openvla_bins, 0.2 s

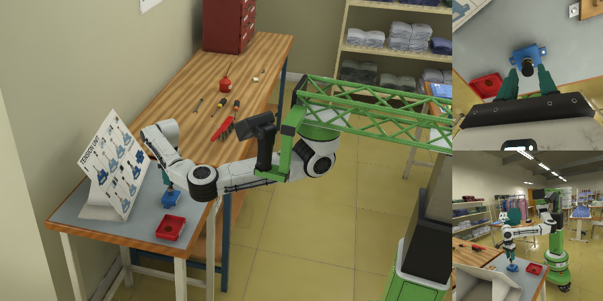R -222 111 1771, -3 84 55, 38 -50 78, 40. Base. Camera 1171, 3 -84 -54

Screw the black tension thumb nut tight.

131 116 119 138 114 150 216 128 128 128
